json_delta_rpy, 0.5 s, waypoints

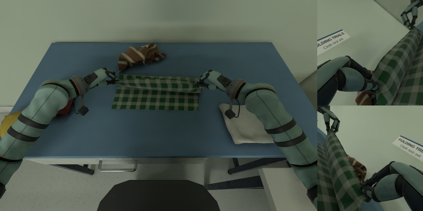R 522 -156 872, 45 42 -79, 57 55 62, 0, tips 15 40 103, 19 46 107, 4 30 101. L 531 164 872, 43 -44 -79, -54 57 -62, 0, tips 14 -38 105, 19 -44 106, 3 -38 105. Base. Head 0 48. Camera 165 0 1298, 52 0 -86, 0 -100 0

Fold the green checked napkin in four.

{"right": {"position": {"x": -0.1, "y": -1.1, "z": 0.2}, "rotation": {"roll": 0.1, "pitch": 0.0, "yaw": 0.0}, "thumb": {"thumb_x": 1.8, "thumb_y": 25.2, "thumb_z": -15.6}, "index": {"index_x": -4.1, "index_y": -25.8, "index_z": -12.9}, "middle": {"middle_x": 0.3, "middle_y": -2.0, "middle_z": -2.0}}, "left": {"position": {"x": 0.0, "y": -0.4, "z": -0.4}, "thumb": {"thumb_x": 3.9, "thumb_y": -34.4, "thumb_z": -19.2}, "index": {"index_x": -4.5, "index_y": 24.5, "index_z": -13.2}, "middle": {"middle_x": 1.6, "middle_y": 10.5, "middle_z": -6.0}}}
